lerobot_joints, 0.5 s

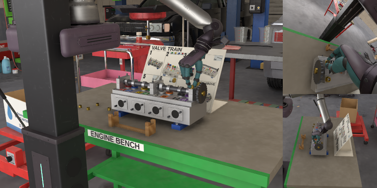R joints -1 80 -49 78 44 83 147, 407 -222 174, -1 0 -100, -91 41 0, 2, tips 16 34 124, 17 58 126, 7 45 63, -10 43 56, -22 42 51. Torso joints 916. Base. Camera -735 -825 499, 77 57 -27, 59 -81 -3
{"j1.pos": -0.7, "j2.pos": 80.3, "j3.pos": -49.2, "j4.pos": 78.3, "j5.pos": 43.9, "j6.pos": 83.0, "j7.pos": 146.7, "grip.pos": 2, "thumb_x.pos": 15.5, "thumb_y.pos": 34.1, "thumb_z.pos": 123.8, "index_x.pos": 17.1, "index_y.pos": 57.8, "index_z.pos": 125.6, "middle_x.pos": 6.5, "middle_y.pos": 45.1, "middle_z.pos": 63.0, "ring_x.pos": -10.0, "ring_y.pos": 43.5, "ring_z.pos": 55.6, "little_x.pos": -21.9, "little_y.pos": 41.9, "little_z.pos": 50.6, "t1.pos": 916.1, "forward.pos": 0.0, "left.pos": 0.0, "turn_left.pos": 0.0}

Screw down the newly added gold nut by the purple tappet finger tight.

{"j1.pos": -8.3, "j2.pos": 78.9, "j3.pos": -49.6, "j4.pos": 83.9, "j5.pos": 34.6, "j6.pos": 71.8, "j7.pos": 129.0, "grip.pos": 15, "thumb_x.pos": 15.7, "thumb_y.pos": 27.3, "thumb_z.pos": 123.9, "index_x.pos": 16.1, "index_y.pos": 67.2, "index_z.pos": 125.0, "middle_x.pos": 6.5, "middle_y.pos": 45.6, "middle_z.pos": 66.0, "ring_x.pos": -10.0, "ring_y.pos": 41.0, "ring_z.pos": 58.6, "little_x.pos": -21.4, "little_y.pos": 40.4, "little_z.pos": 53.6, "t1.pos": 916.1, "forward.pos": 0.0, "left.pos": -0.1, "turn_left.pos": 0.0}
